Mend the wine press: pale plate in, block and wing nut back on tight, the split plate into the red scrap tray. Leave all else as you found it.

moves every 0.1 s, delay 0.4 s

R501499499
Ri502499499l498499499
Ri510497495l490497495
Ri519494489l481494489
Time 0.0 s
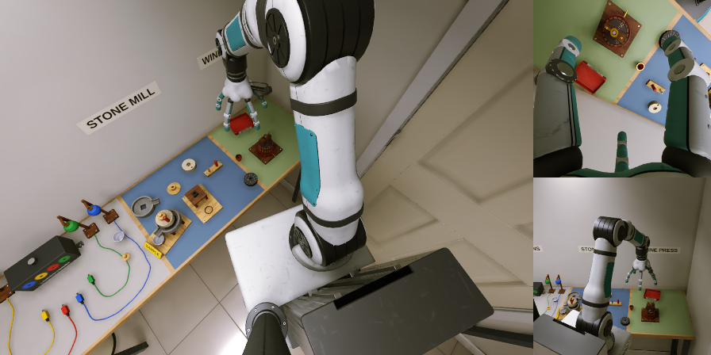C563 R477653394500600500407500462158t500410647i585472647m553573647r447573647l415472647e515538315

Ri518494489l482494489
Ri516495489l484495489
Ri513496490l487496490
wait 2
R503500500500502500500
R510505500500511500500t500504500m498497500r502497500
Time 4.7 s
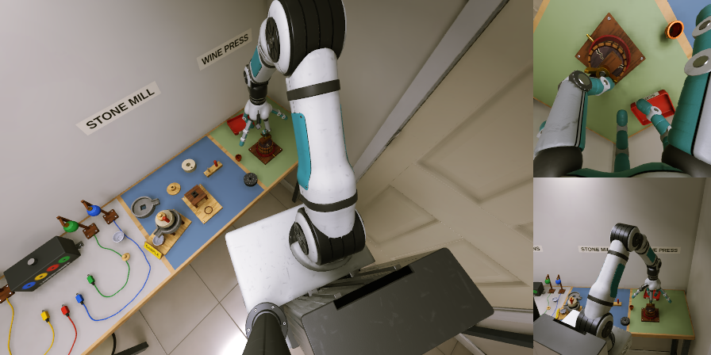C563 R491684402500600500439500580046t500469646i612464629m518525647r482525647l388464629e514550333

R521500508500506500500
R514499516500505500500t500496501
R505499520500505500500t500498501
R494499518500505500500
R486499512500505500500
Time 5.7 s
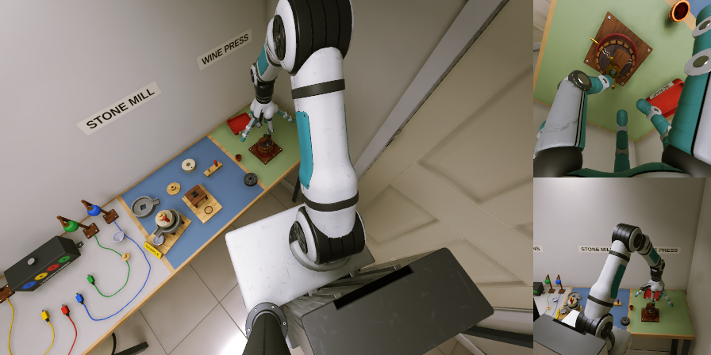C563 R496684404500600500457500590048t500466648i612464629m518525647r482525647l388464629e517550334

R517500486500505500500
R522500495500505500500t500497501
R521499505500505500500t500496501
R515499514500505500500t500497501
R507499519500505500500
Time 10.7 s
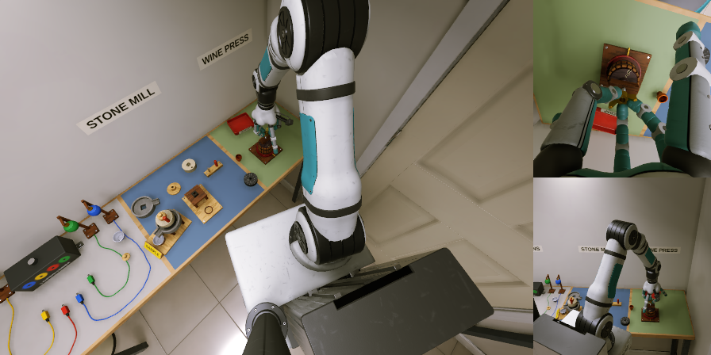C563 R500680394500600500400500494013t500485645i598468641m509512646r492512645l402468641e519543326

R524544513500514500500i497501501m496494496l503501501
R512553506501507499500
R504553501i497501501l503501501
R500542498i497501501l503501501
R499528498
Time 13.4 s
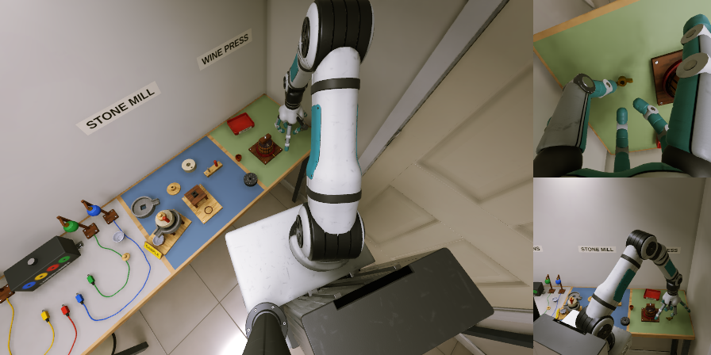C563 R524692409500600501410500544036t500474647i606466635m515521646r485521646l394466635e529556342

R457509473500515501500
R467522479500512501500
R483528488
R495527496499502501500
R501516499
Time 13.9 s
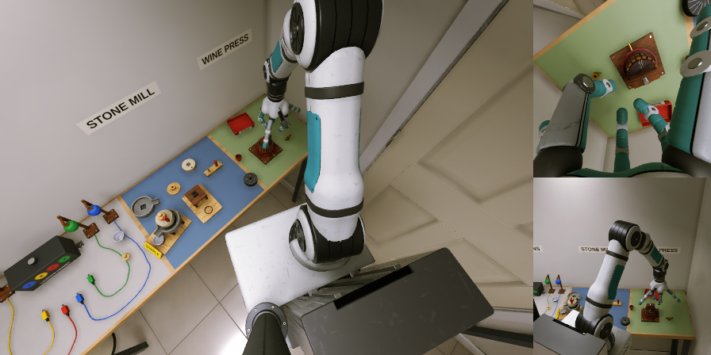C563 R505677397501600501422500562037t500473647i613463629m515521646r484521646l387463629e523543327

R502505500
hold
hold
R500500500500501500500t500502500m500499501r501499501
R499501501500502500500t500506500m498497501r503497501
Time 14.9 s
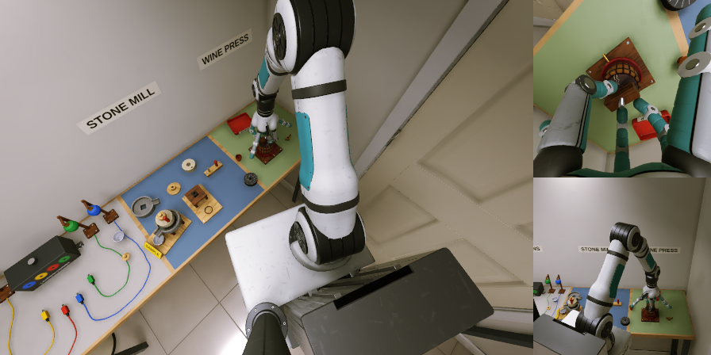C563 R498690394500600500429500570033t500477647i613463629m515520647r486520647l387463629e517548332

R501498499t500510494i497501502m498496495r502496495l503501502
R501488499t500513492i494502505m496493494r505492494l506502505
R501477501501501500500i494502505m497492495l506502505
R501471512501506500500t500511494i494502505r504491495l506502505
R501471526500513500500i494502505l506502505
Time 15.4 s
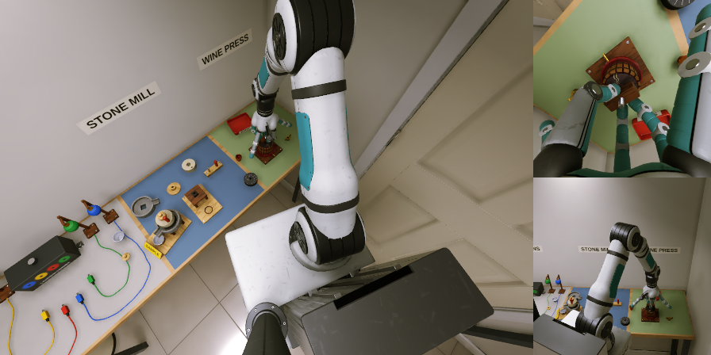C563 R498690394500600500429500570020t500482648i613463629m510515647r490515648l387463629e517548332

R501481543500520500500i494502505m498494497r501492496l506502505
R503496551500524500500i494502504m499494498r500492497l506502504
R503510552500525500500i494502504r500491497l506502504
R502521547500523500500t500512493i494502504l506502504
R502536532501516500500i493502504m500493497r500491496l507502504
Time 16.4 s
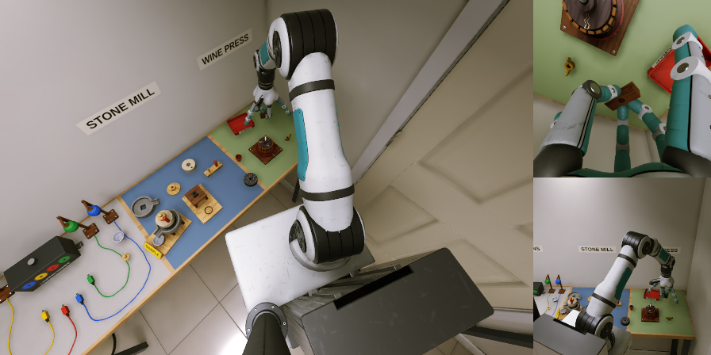C563 R499689425500600499473501596017t500483646i595469642m509514646r491514646l405469642e517562345

R500511499
hold
Rt500513493r499491497
hold
Rt500510495m501495498r500494498
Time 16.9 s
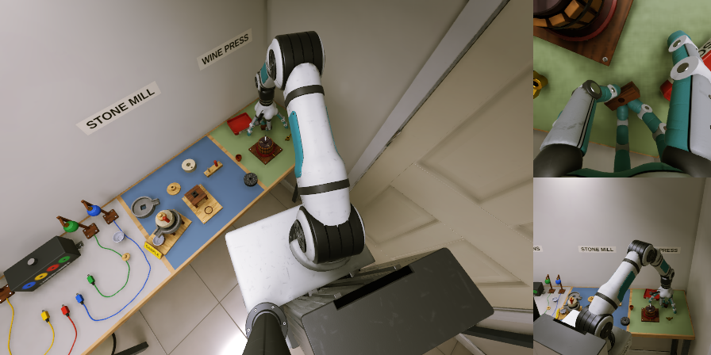C563 R499709425500600500475501597017t500482647i590470644m509513646r491514646l410470644e516575353

R501500499t500503498m501498499r500498499
Rt500499500m501500500r500501500
Rm501501500
Rt500499500r499501500
Rm501501500
Rt500497500m502503500r497502500
R500498499t500493499i508498496m505506500r495505500l492498496
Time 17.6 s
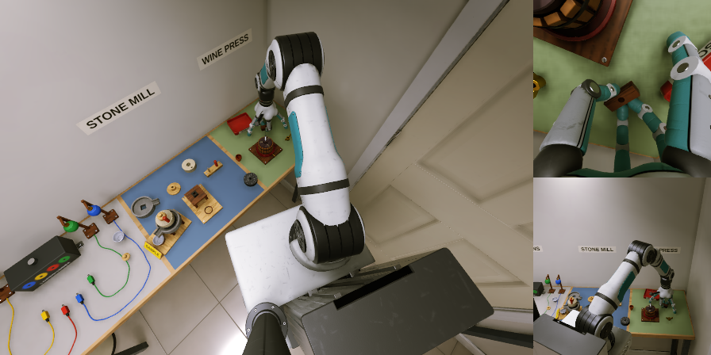C563 R499709426500600500475500597020t500480647i590471645m510514646r491515646l410471645e516576354

R500494499t500492499i513496493m505507500r494507500l487496493
R501482499t500495500i513496492m504505501r496505501l487496492
R501469499t500498500i513496491l487496491
R501456499i512496491r499501501l488496491
R500448497
R500447488500497500500i506498495l494498495
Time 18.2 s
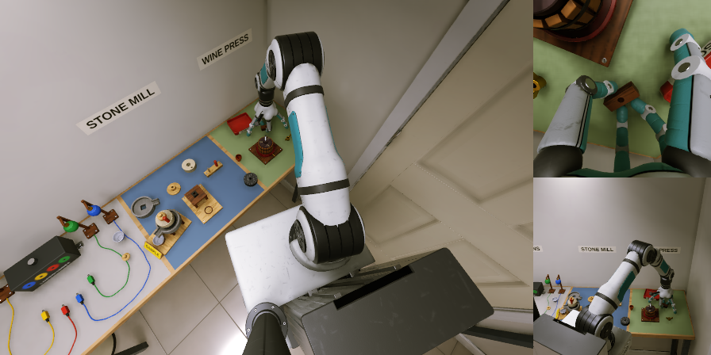C563 R499709425500600500475500597032t500474647i596469642m513519646r487519646l404469642e516575353

R500453476500494500500
R500468462500490500500
R500483451499487500500
R500494445499486500500
R500503447499486500500
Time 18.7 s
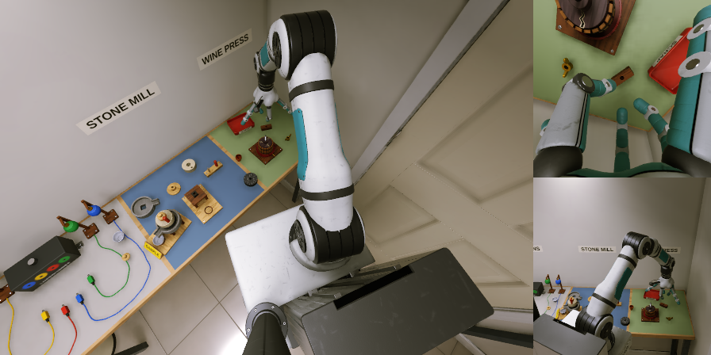C563 R499685423500600500473500596038t500473647i612464630m515521647r484522647l388464630e517561344

R501521463499490500500
R501537481500495500500
R501538493
R501528498
R501514499
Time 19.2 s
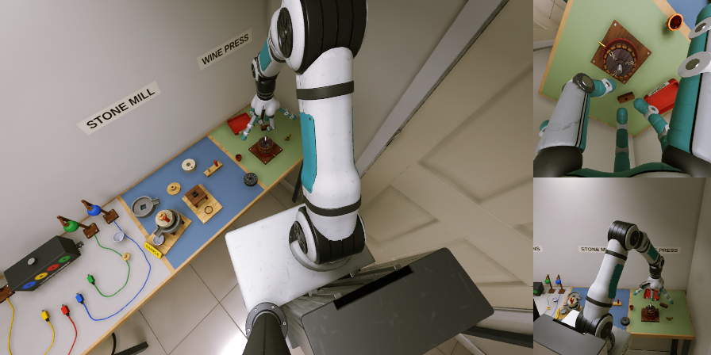C563 R499677398500600500451500587038t500473647i613463629m515521647r484522647l387463629e519544327

hold
hold
hold
R501500501t500502500m499499500r501498500
R501501501t500505500m497496500r503496500
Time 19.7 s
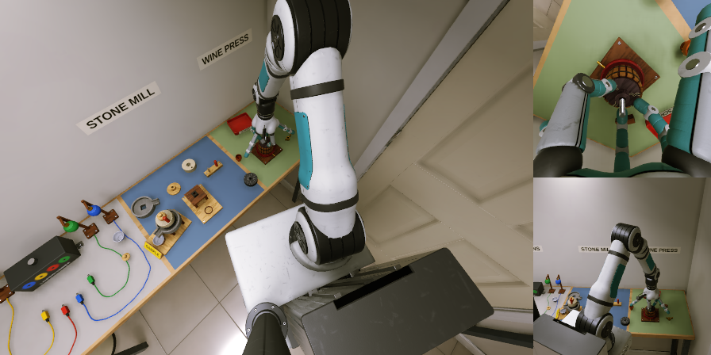C563 R499693393500600500447500585038t500472647i613463629m516521647r484522647l387463629e517550333

Rt500509500m495493500r505493500
Rt500511500m494491500r507491500
Rt500511500m494491500r507491500
Rt500504498i499500501m498497498r503496498l501500501
Rt500506496i497501503m496495496r504495496l503501503
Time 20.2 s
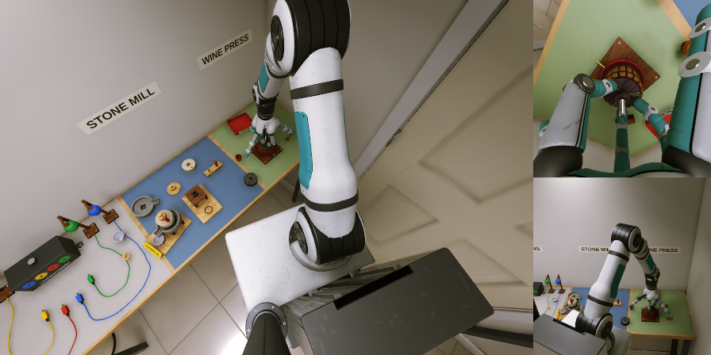C563 R499693393500600500448500585035t500474647i613463629m515521647r485520647l387463629e516550334

R501498499t500510492i494502506m494492493r505492493l506502506
R500488499t500511494i493502506m494492495r505493495l507502506
R500475500i493502506l507502506
R498460502500499500500i494502505l506502505
R494454508500498500500i494502505l506502505
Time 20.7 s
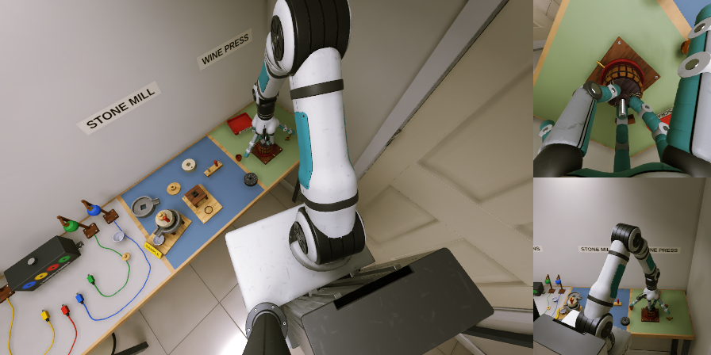C563 R499693394500600500448500585018t500483647i612464630m510514647r490513647l388463630e516550334

R480467525500494500500m496493496
R467487539499490500500
R462499546499489500500
R461502547500489501500
R462506545501489501500
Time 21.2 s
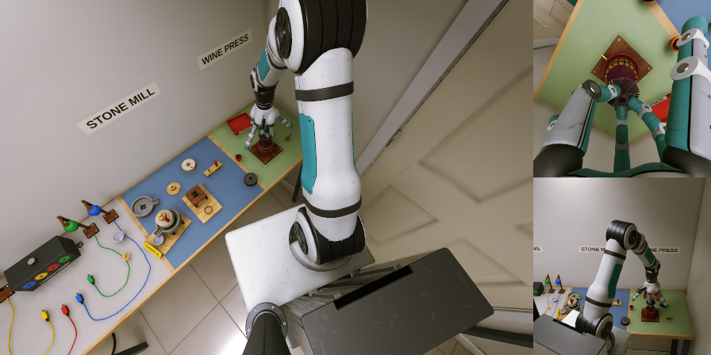C563 R497678395500600501446500584016t500483646i603466638m509513646r491513646l397466638e518543326

R465514542501490500500
R472529534501492500500
R480544525501494501500
R491551513501497501500
R499551503t500511494r503493497
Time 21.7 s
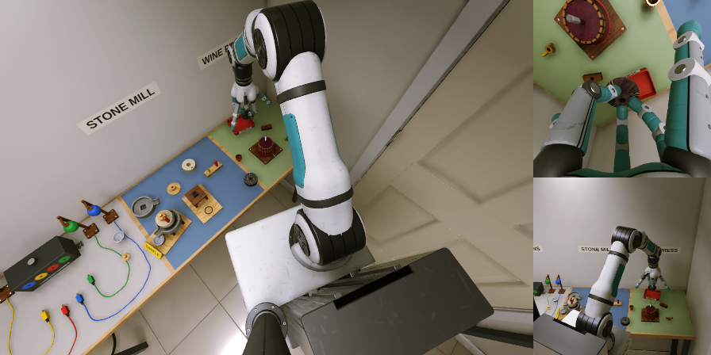C563 R477676418500600499431501572016t500483646i600467640m510513646r491513646l400467640e509558339

R502540499
R502526499
R501512499
hold
hold
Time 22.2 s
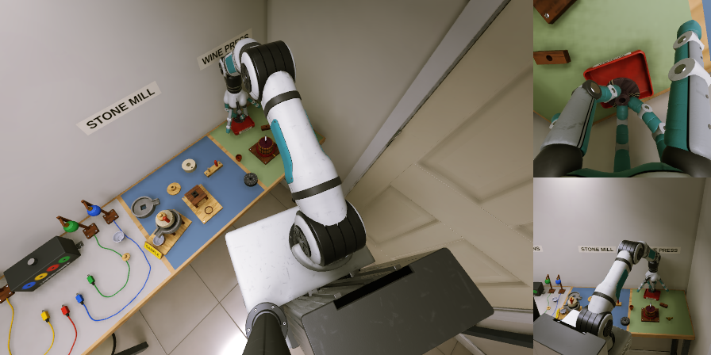C563 R467699430501600499424501565016t500483646i600467640m510513646r491513646l400467640e501581351

hold
R501500500t500508496m498494497r503495497
Rt500503499m499498499r501498499
Rt500499500m500501500r500501500
Rm500501500r499501500
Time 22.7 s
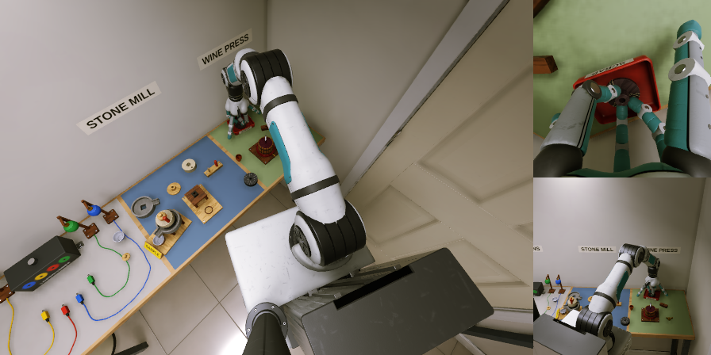C563 R467707430500600500424500565016t500483646i600467640m509513646r491512646l400467640e501585353

Rt500499499m501501500r499501500
Rm501501500r499501500
R501498499t500497500m502503500r498502500
R501493499t500493500i504499497m504505500r496506500l496499497
R501479499t500490500i507498495m506508500r494509500l493498495
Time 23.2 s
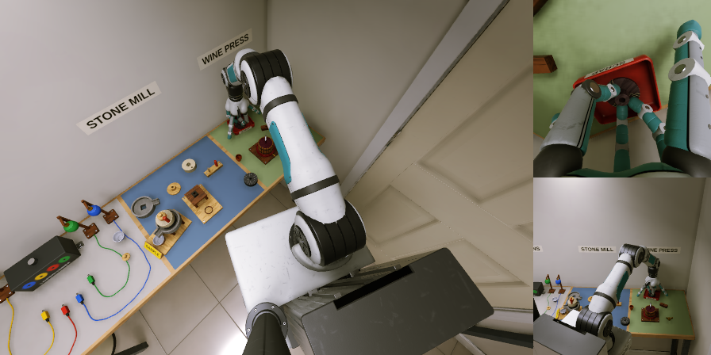C563 R467707430500600500424500565019t500481647i600467640m510514646r490514646l400467640e501585353

R500466496500498500500i510497492m506508500r494509500l490497492
R492465480500488500500t500495500i509497493l491497493
R483473462500477500500i506498494l494498494
R476483450500470500500
R474492445499466500500i504499496l496499496
R473497444499465500500i502499498l498499498
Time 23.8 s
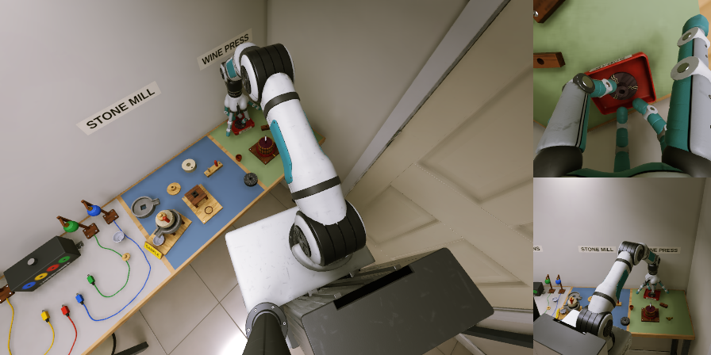C563 R467699429500600500424500565037t500472646i606466635m515521646r485521646l394466635e501580351

R472498444499465500500
R470498445500464500500
R468498447500462500500i504499496l496499496
R466499449499461500500
R464499451499460500500
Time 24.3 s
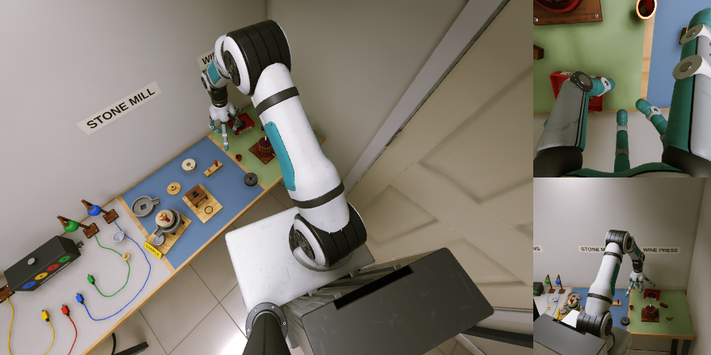C563 R454691403500600500401500514044t500470646i609465633m518524646r482524646l391465633e496562337

R461500453499458500500
R459500454499457501500
R457501455499456501500
R456502457500456500500
R458507460500458500500
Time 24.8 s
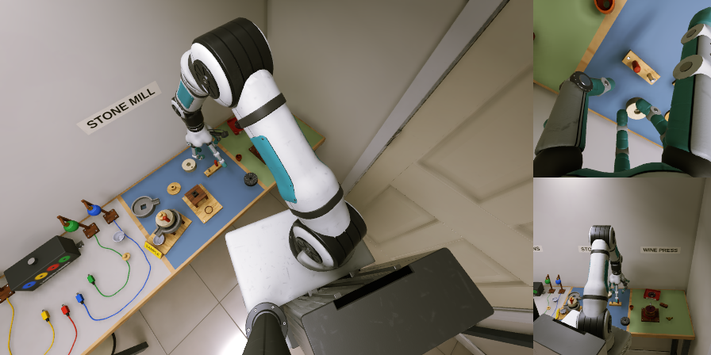C563 R436691375501600500417501444044t500470646i609465633m518524646r482524646l391465633e487556323

R463514464500463501500
R477522477499476501500
R492526491499490501500
R500517499500498501500
R502505500
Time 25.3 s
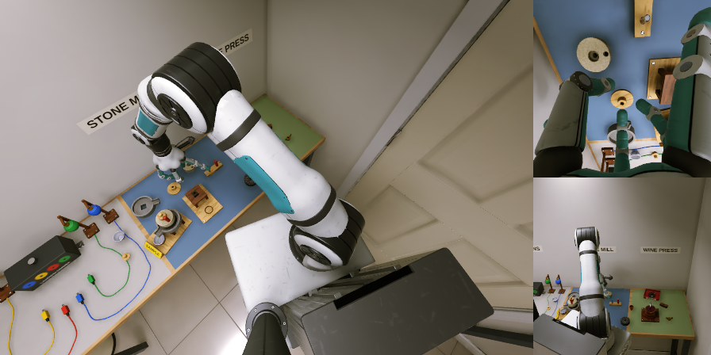C563 R412693351501600500485501401044t500470646i609465633m518524646r482524646l391465633e475559312

hold
hold
R497502497t500501500m500499500r501499500
R494506495t500505500m498497500r503496500
R496509496t500508500m496494500r505493500
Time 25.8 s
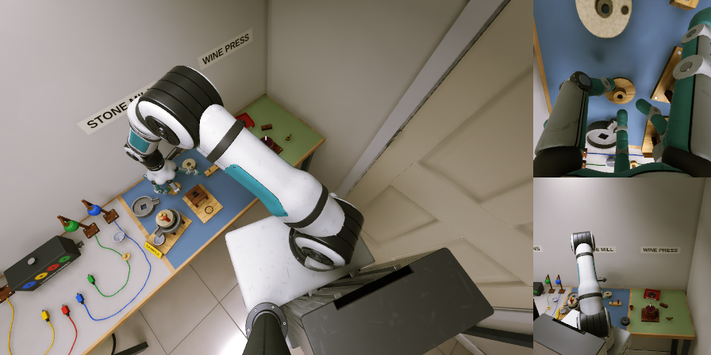C563 R406702344500600500508500400044t500470646i609465633m518524646r482524646l391465633e469566311

R500510499t500511500m494492500r506491500
R502508500t500511500m493491500r507490500
R501504500t500511500m493491500r507491500
Rt500505500m496494500r503496500
Rt500501499m499499499
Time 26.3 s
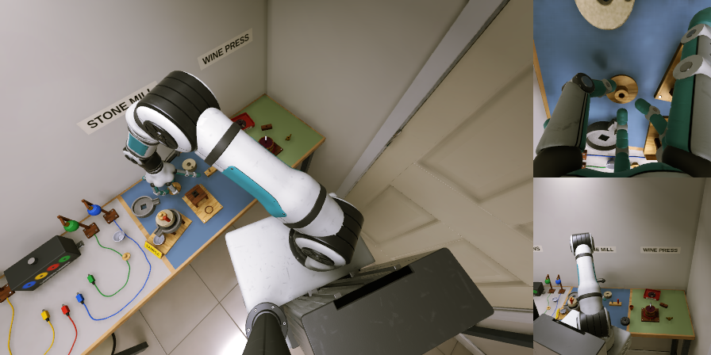C563 R404705343500600500508500400037t500474646i609465633m516522646r485522647l391465633e467568311

R502500499t500505496i502499498m497497496r503496496l498499498
Rt500510494i499500500m495494495r505493495l501500500
Rt500512493i496501503m494492495r506492494l504501503
R501497500t500507496i494502505m496495497r504495497l506502505
R501488500i496501503l504501503
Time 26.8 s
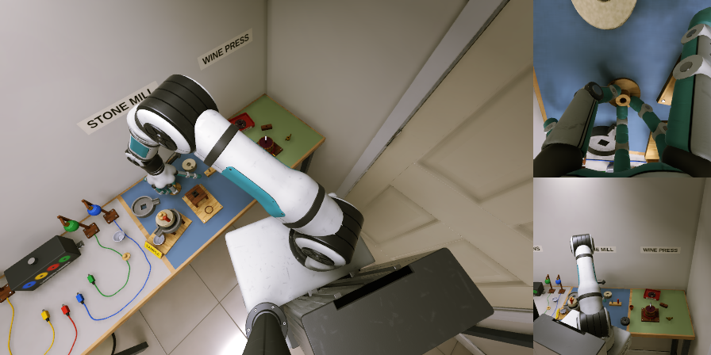C563 R404708343500600500507500400019t500483648i609465633m511515648r490514648l391465633e466570312

R501475499i498501502l502501502
R502459499i498501501l502501501
R504448501500501500500
R517448508500507500500
R532456516500513500500t500509496i496501502m495494496r505494496l504501502
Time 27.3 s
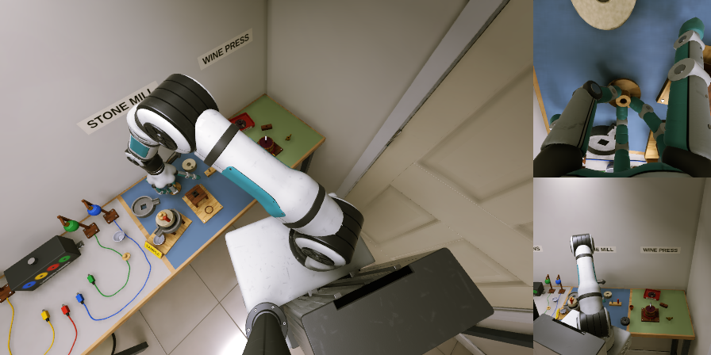C563 R404706343500600500507500400017t500484646i602467639m511515646r490513647l398467639e467569311

R545469522499519500500t500510495i495502503m495493495r506493495l505502503
R552480526499523500500i494502503m494492495l506502503
R555488528500524499500i495502503l505502503
R556491528500524499500i496501502l504501502
R556494528500524499500i496501502l504501502
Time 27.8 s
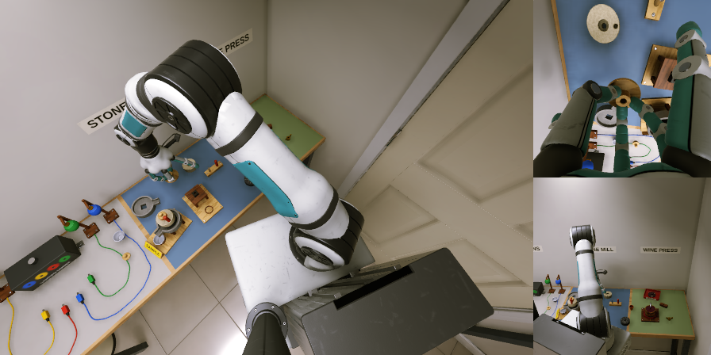C563 R411682347500600501497501400017t500484646i599468640m511515646r490513647l401468640e480553308

R557497528500524499500
R557498528500524499500
R557498528501525500500
R556499528501525500500
R556499528500524499500
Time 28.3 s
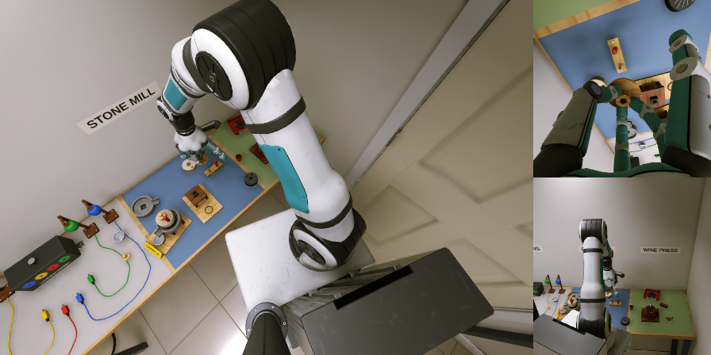C563 R440675362500600500454499411017t500485646i592470644m511514646r490513646l408470644e496543312

R557500528500524499500
R556499528501524499500
R554499527500523499500
R550500525500522500500
R537507518501516500500
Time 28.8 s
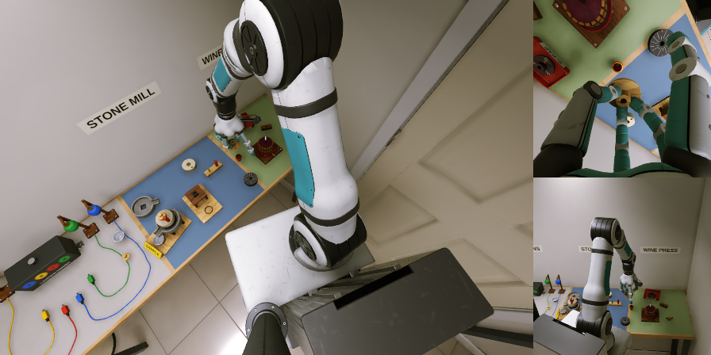C563 R470675378499600500418499442017t500485646i590471645m511514646r490513646l410471645e509541317

R521513509501509499500t500508496i499500500m495494497r506495497l501500500
R508510503t500510495m495493496r506494496
Rt500507496m496495497r505496497
hold
hold
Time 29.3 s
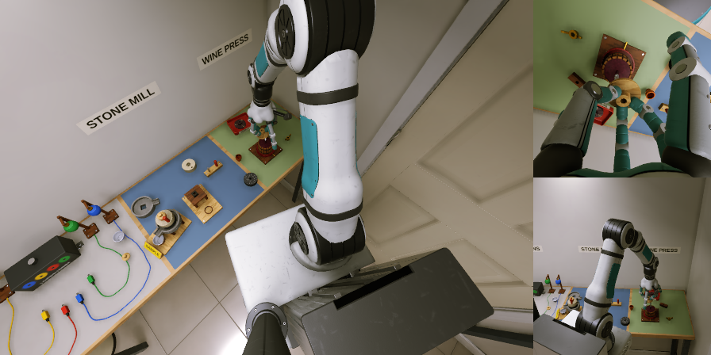C563 R497676392499600500402499479017t500485646i590471645m511514646r490513646l410471645e519542323

R501500500r504495497
R502502501
R502504501
R501506500
R501511499
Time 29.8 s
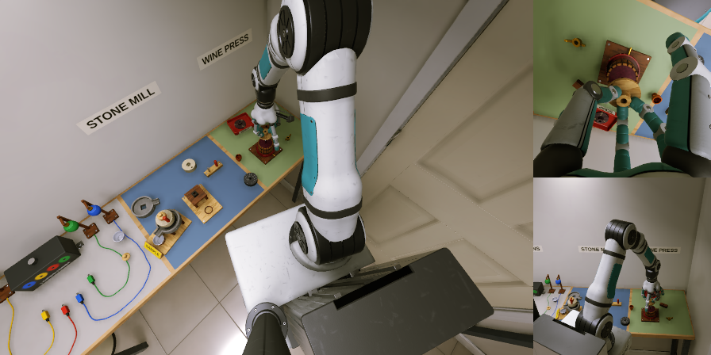C563 R499679393500600500402500482017t500485646i589471645m511515646r491514647l411471645e519543325

R501515499
R501518500
R501519500
R501518499
R501515499
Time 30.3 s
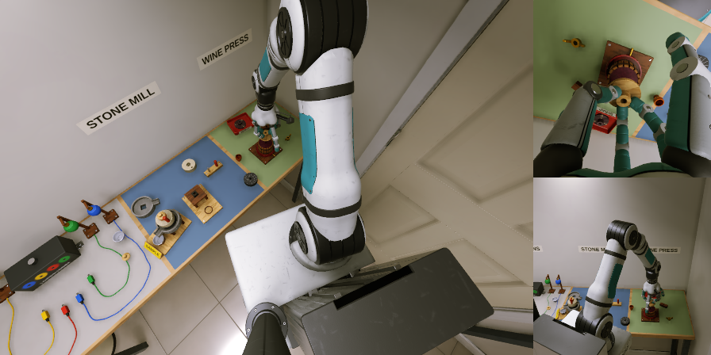C563 R499683394500600500402500482017t500485646i589471645m511515646r491513647l411471645e518545328

R501509499
hold
hold
hold
Rt500505498m496496498r503496498
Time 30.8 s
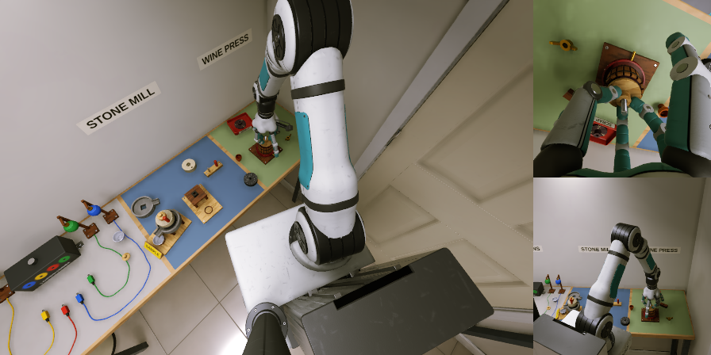C563 R499693394500600500402500482017t500485646i589471645m511515646r491514647l411471645e517550333

R501500500t500502499m499499499r501499499
Rt500499500m501500500r500501500
Rm501501500
Rt500499500r499501500
R501499499m500501500r499501500
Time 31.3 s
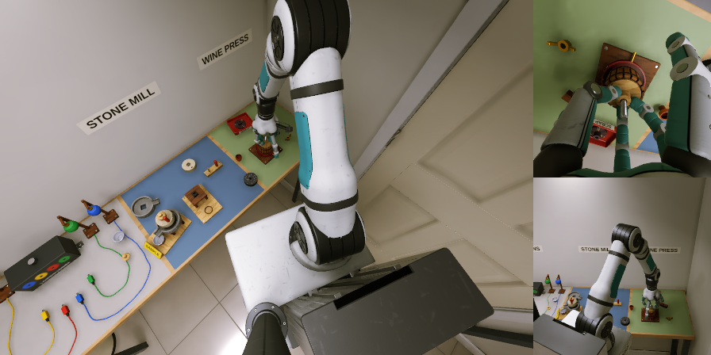C563 R499694394500600500402500482017t500485646i589471645m511515646r491514647l411471645e517550334

R501498499t500497500m502503500r498503500
R501494499t500493500i508497496m504506500r495507500l492498496
R501481499t500489500i513496492m506508500r494508500l487496492
R501469501500502500500t500490500i513496492m505507500r494508500l487496492
R501463508500511500500i513496491m502504500r496505500l487496491
R501465517500523500500i510497493l491497494
R501478527500537500500l493498495
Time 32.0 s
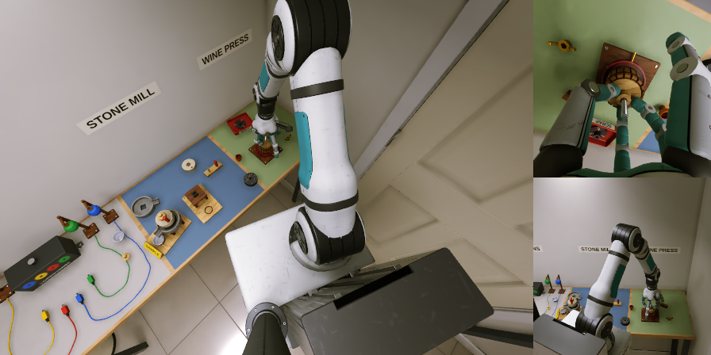C563 R499693394500600500402500482026t500480646i590471644m514518646r488517647l410471644e517550333

R501493535499548500500i506498495l494498496
R502501539499552501500i505498496l495498496
R502504539500552500500i504499497
R502512537501552500500
R501524534501548500500
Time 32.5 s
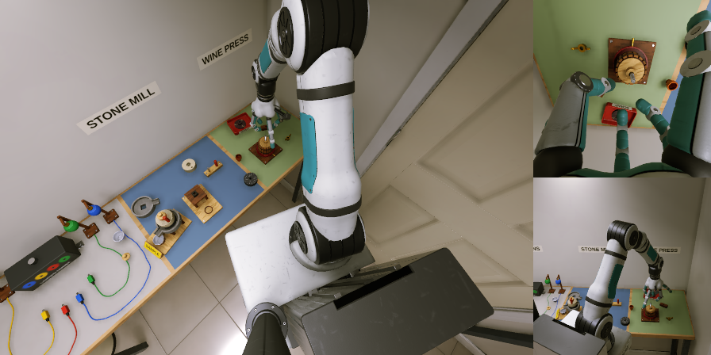C563 R499677401500600501401500516044t500471646i608465633m518524646r483524647l392465633e519545329

R501539523501533500500
R501548511501517500500
R501543503501507500500
R501531500
R500516499
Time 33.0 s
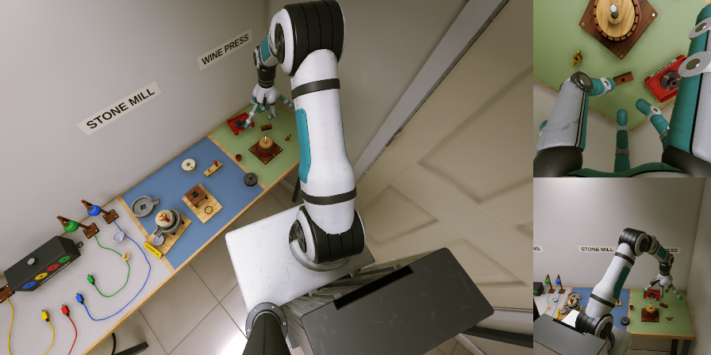C563 R499683422500600499457501590044t500470646i613463629m517525646r482524647l387463629e518559343

R500504499
hold
hold
R501506500500501500500t500501500m499499500r501499500
R500512501t500505500m497496500r503496500
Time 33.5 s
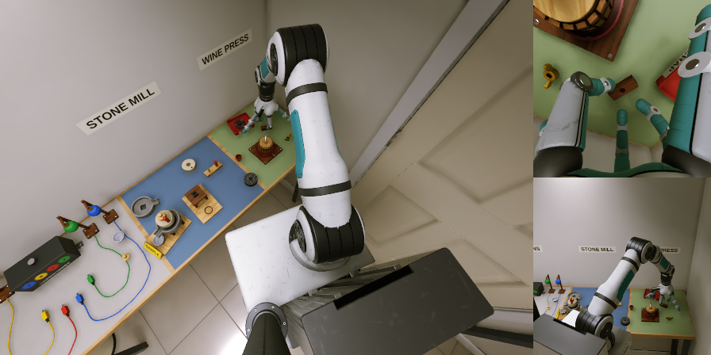C563 R499702425500600500472500596044t500470646i613464629m517525646r482524647l387463629e516571351

R500514500t500508500m495493500r505493500
R500511499t500511500m494491500r506491500
R501507499t500511500m493490500r507490500
R501503499t500507500m496494500r504494500
R501502499t500503498i499500501m498496498r503496498l501500501
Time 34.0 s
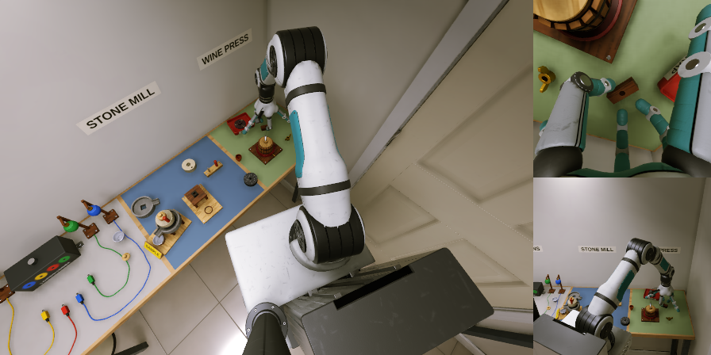C563 R499705425500600500473500596041t500472646i613464629m517524647r483524647l387463629e516573352

R501501499t500507496i496501503m497495496r503494496l503501503
Rt500510493i493502506m495492494r505492494l507502506
Rm496493495r504493495l507503506
Rt500511494i494502505m496493496r504493496l507503506
R501497499i494502505m499493497r501493497l506502505
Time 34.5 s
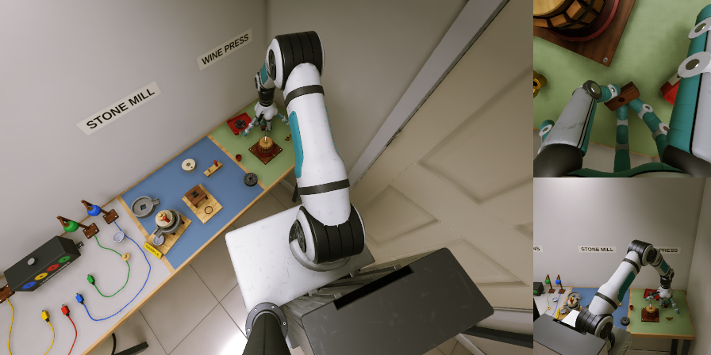C563 R499709425500600500473500596020t500482647i613464629m510515647r490515647l387463629e515576354

R501489499i494502505l506502505
R500478499i494502504m500492498r500492497
R500462499
R501450498
R501445491500496500500i496501502m500492497r500492497
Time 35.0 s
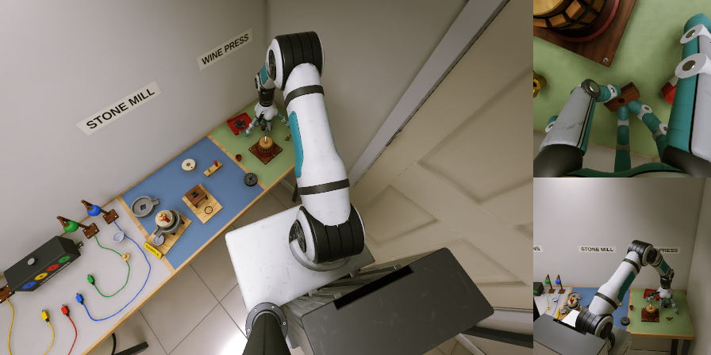C563 R499709425500600500473500596017t500483646i604466636m508514645r492514645l396466637e516575353

R500448481500491500500i495502503r499491497
R499461464500483500500
R499477450499476500500i496501502m501491497
R499490444499473500500
R499499447499474500500
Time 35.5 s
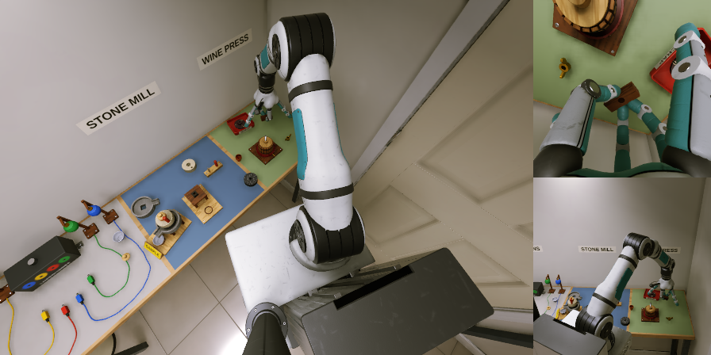C563 R499688424500600500471500596017t500483646i598468641m508514646r492514645l400468640e517562345

R500508462499481500500i497501501r499492497
R501513480499490500500
R501510492500496500500
Rm502491496r498491497
hold
